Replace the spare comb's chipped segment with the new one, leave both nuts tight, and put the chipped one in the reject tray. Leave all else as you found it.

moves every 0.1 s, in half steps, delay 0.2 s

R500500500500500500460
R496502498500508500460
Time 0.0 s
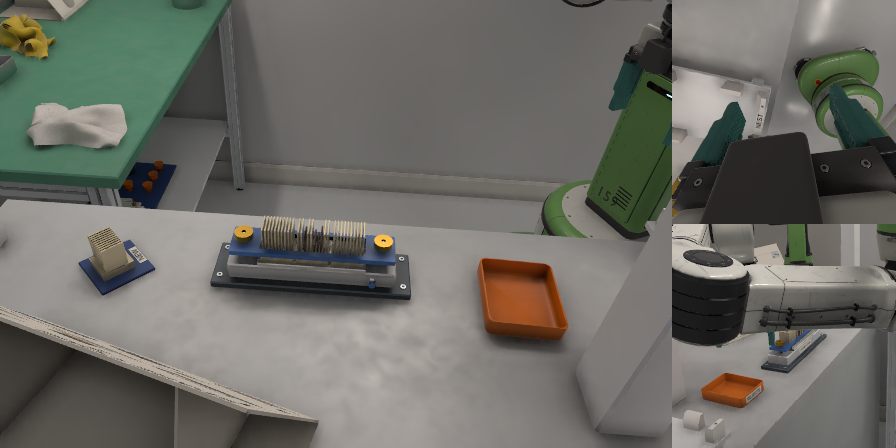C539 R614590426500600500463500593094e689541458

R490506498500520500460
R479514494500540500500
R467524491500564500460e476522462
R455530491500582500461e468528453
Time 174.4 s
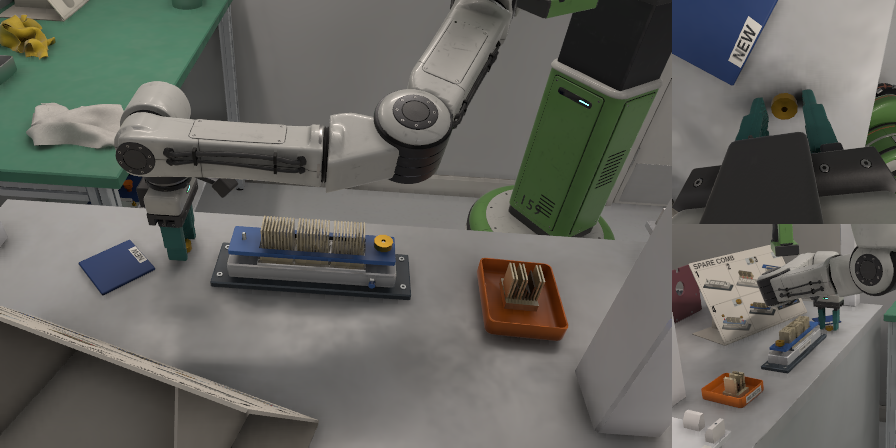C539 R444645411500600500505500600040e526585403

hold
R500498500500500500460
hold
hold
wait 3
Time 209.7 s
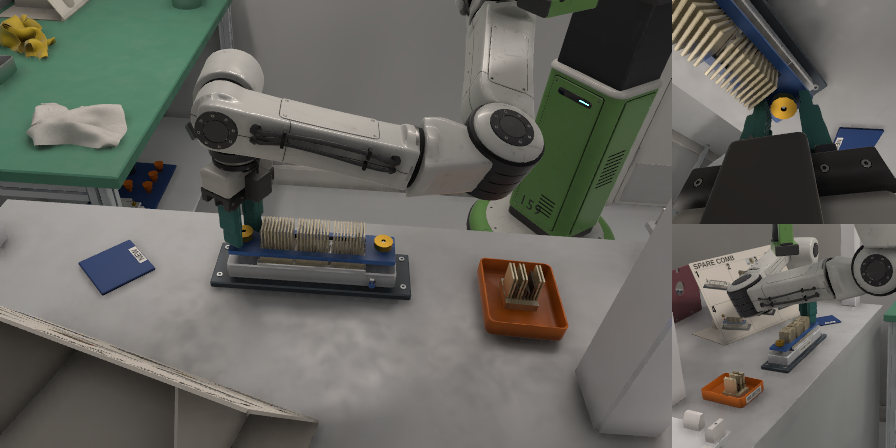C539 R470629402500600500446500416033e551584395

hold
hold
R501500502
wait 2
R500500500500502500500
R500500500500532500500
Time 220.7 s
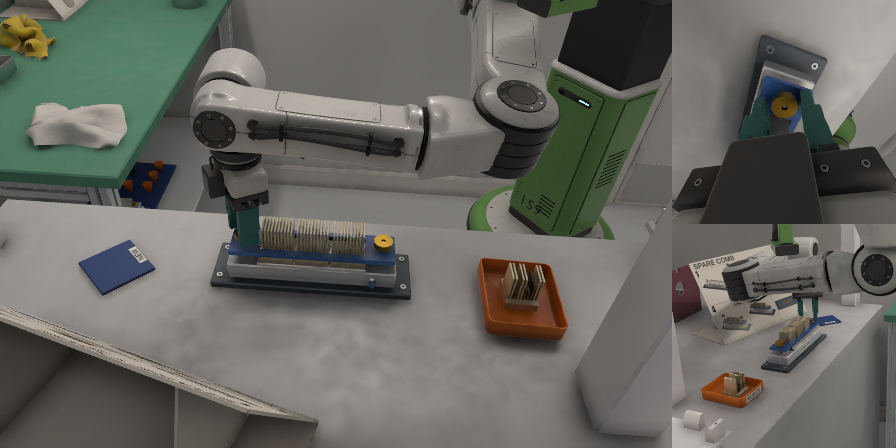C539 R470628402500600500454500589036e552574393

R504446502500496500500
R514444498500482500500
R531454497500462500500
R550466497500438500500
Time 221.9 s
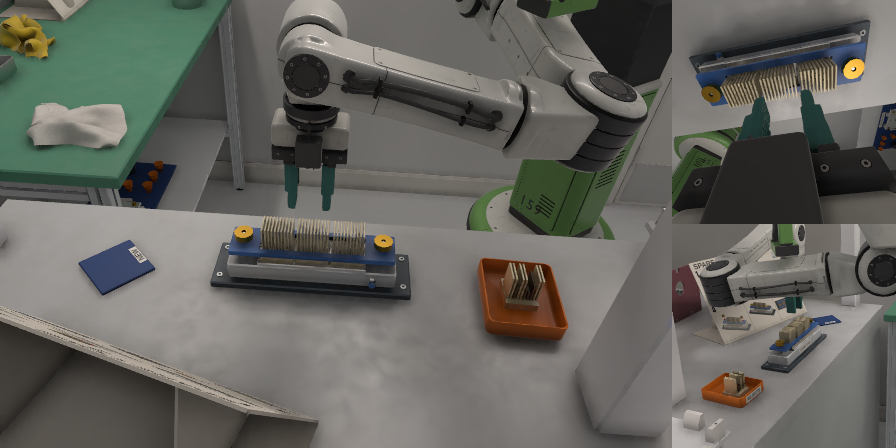C539 R498612401500600500401500487036e581571393

R577502495502402499500e579498522
R570510496503412500500e573498525
R557520499500428500500e563484522
R540534501500450500500e547486518
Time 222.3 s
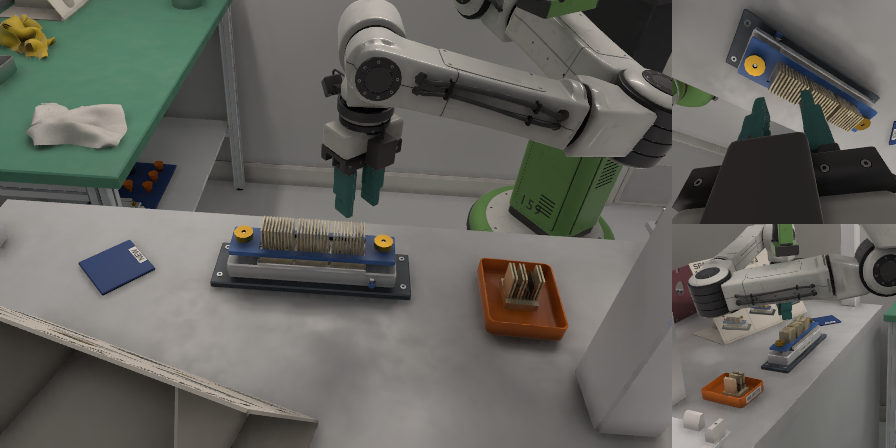C539 R516612400499600500439499421036e597570397

R520546499500474500500e526504512
R507554499502496499500e508522506
R501550502502516499500
R502540499500526500500
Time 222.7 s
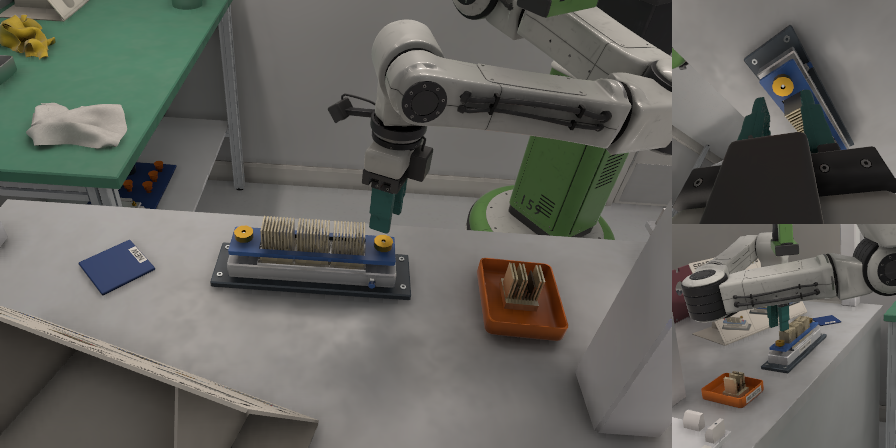C539 R522620400499600500459500409036e604571400

R500532500500522500500
R500520500500514500500
R500508500
hold
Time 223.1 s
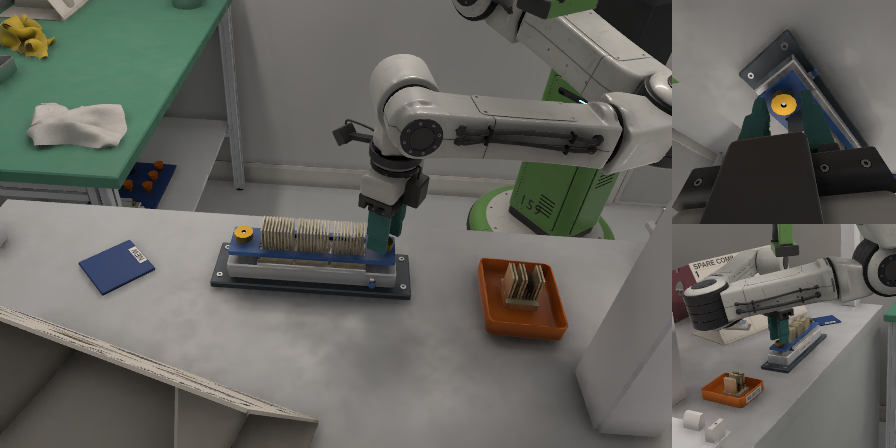C539 R522629400500600500445500416036e604575401

hold
R500500500500500500464
hold
hold
hold
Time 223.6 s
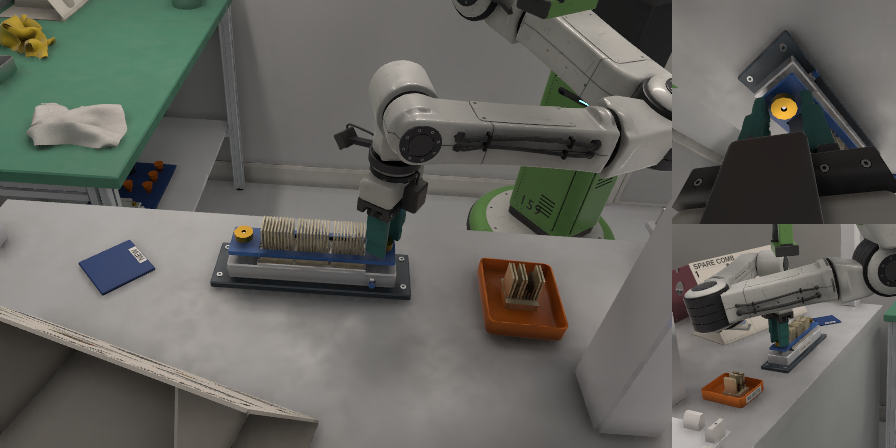C539 R522629399500600500445500417028e604575401

hold
hold
R500498500498508501500
R500498500498546501500
R500498500498590501500e499484498
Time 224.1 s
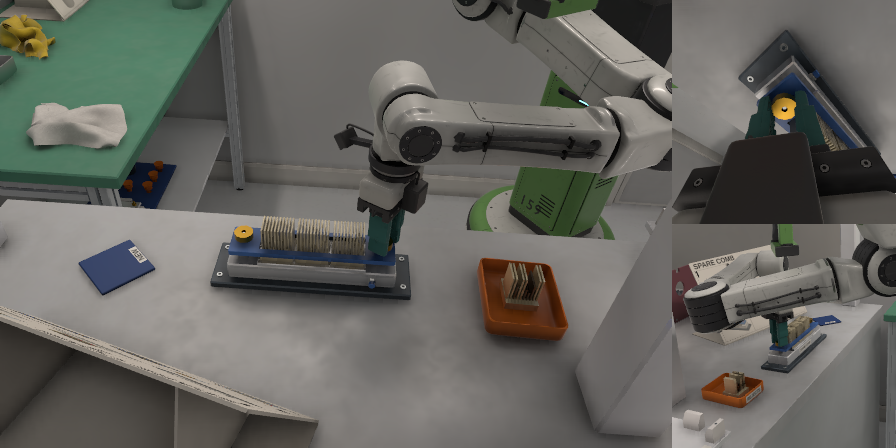C539 R522629400500600500445500417025e604575401

R500498500500612500500
R500498500500618500500e499474496
R500498500500618500500
R500498500498618501500
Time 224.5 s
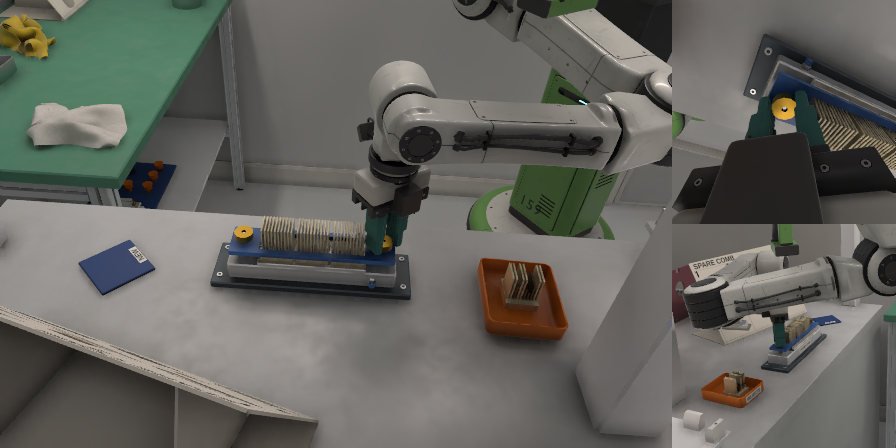C539 R522629400500600500407500464025e604571400

R500498500498618501500e502482499
R500498500500618500500
R500498500500618500500e500500500
R500498500500612500500
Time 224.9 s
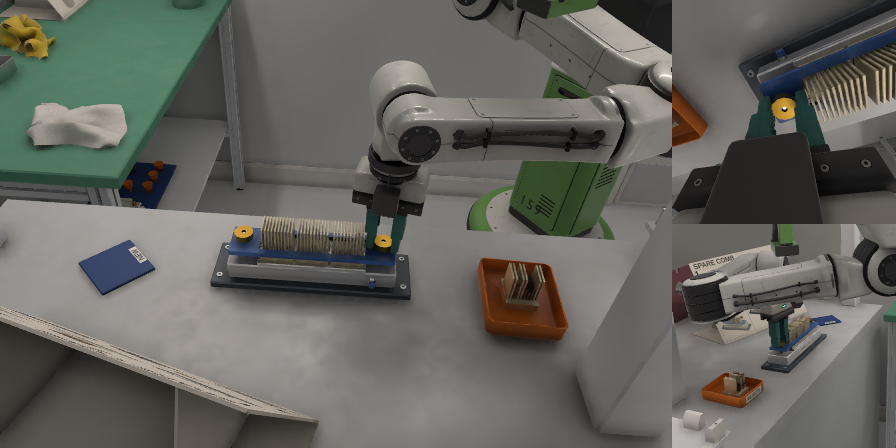C539 R522629400500600500416500554025e604568400

R503498500500574500500
R503498500499532498500
hold
hold
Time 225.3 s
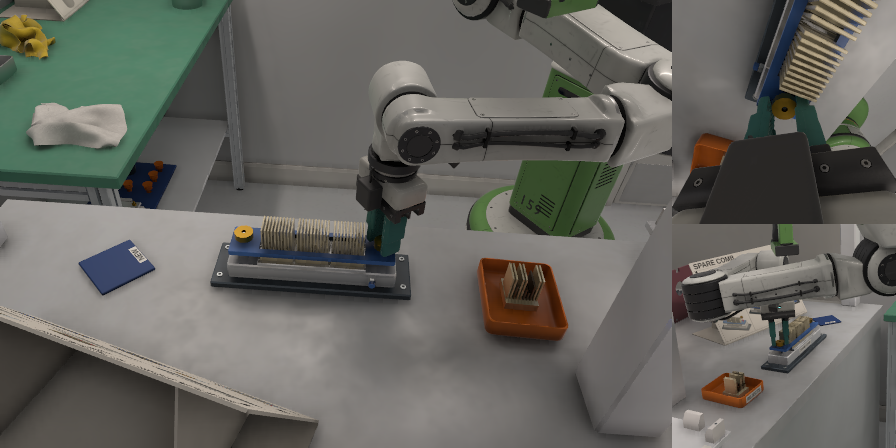C539 R522629400499600501453499588026e604569400

R502498499500504500540
R502498499500504500540
R502498499500502500540
R502498499499502498540
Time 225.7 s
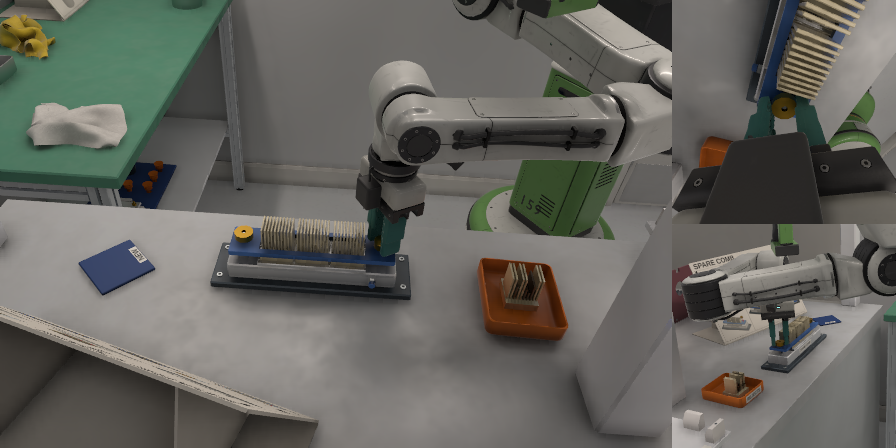C539 R522629400500600501455499589026e604569400

R500498500499502498540
hold
hold
hold
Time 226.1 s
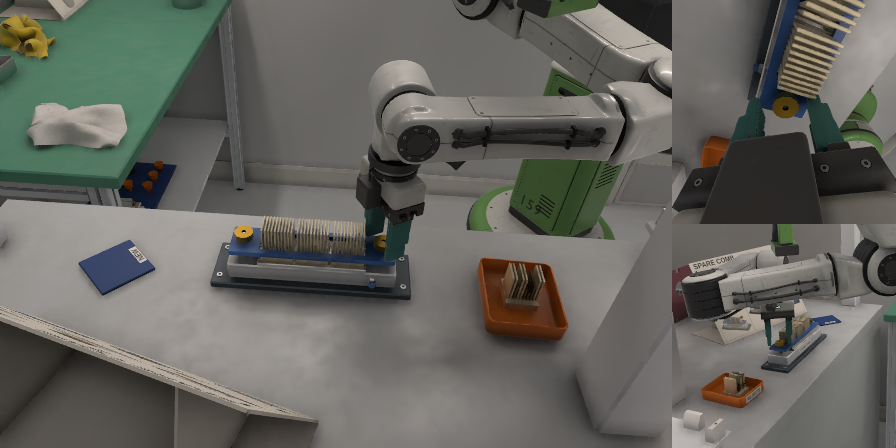C539 R522629400500600500456500590061e604568400

hold
hold
R500492500
R500476500e503500500
R501452502e503496500
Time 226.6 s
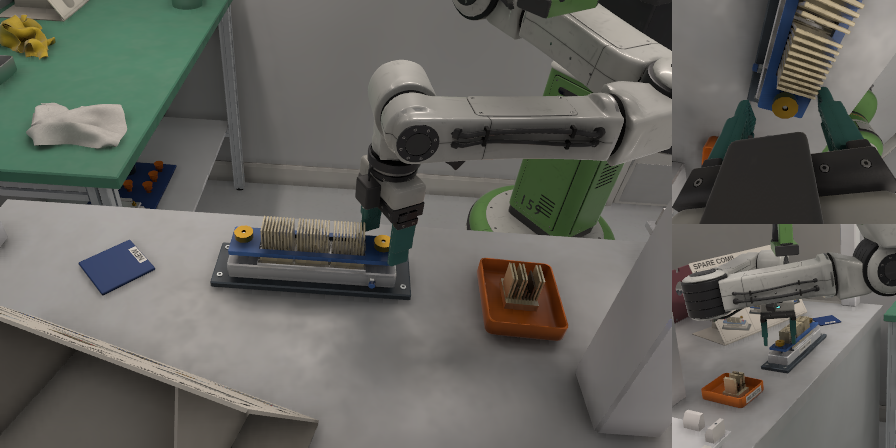C539 R522628400500600500456500590070e604568400

R504428507e503502500
R510412518500500500500e503494500
R517410535500502500500e506490500
R519424539e506492500
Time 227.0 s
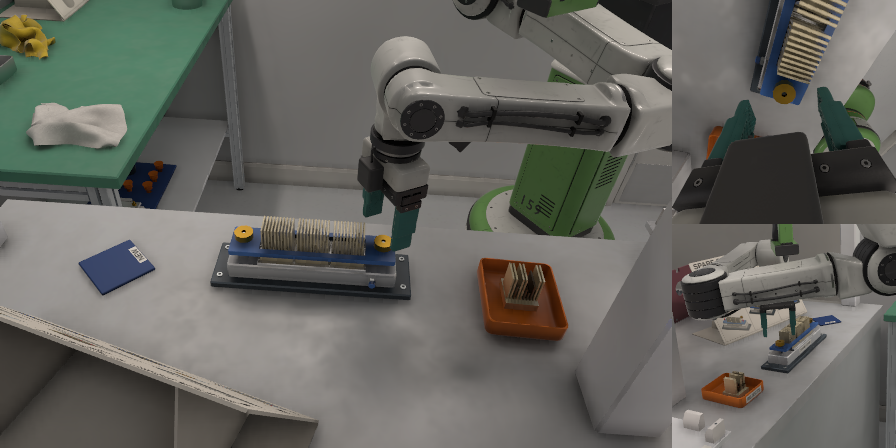C539 R522617400500600500456500590070e604568400

R517448533500502500500
R511470519
R505488509
hold
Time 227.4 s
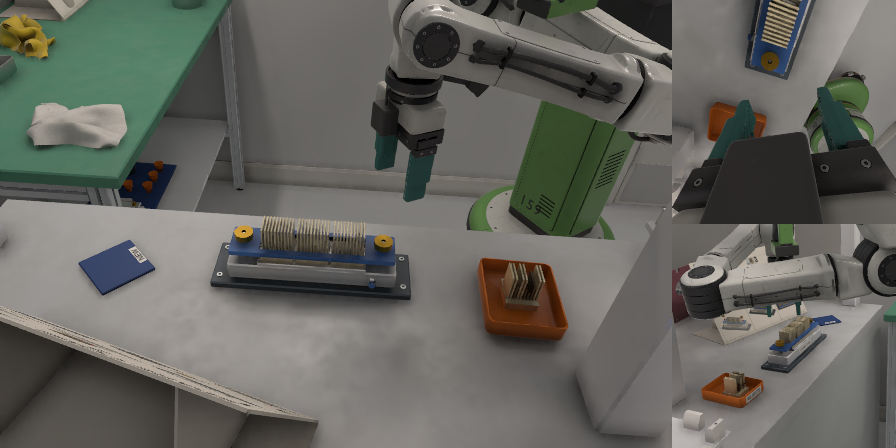C539 R526603408499600499457500590070e606566400

hold
hold
hold
hold
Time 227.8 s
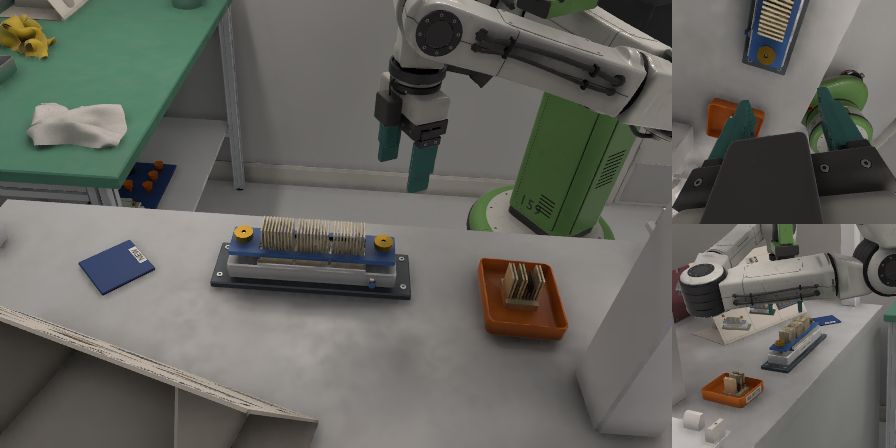C539 R526603408500600500457500590070e606565400

hold
hold
hold
hold
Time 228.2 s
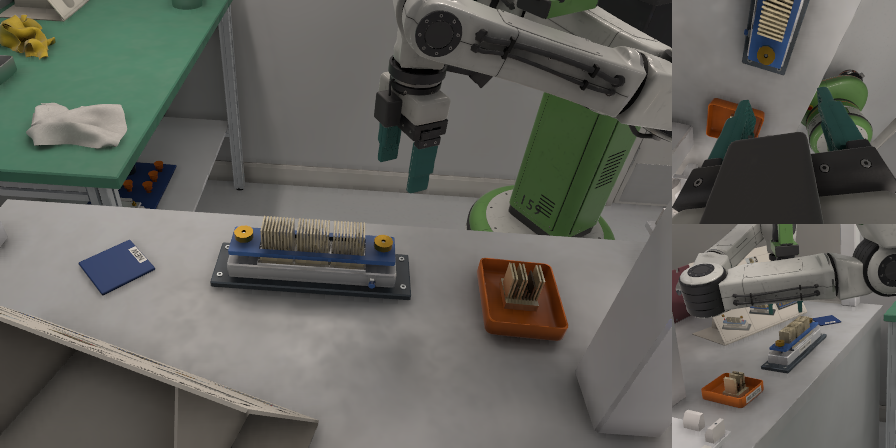C539 R526603408500600500457500590070e606565400

hold
hold
hold
hold
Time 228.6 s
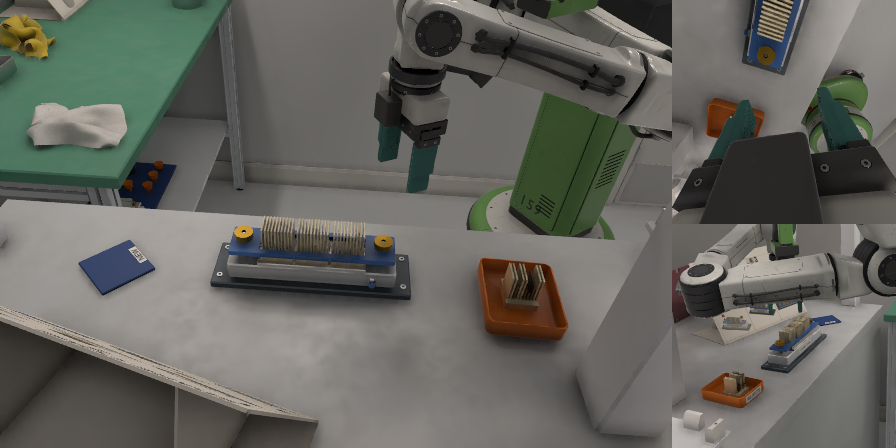C539 R526603408500600500457500590070e606565400

done
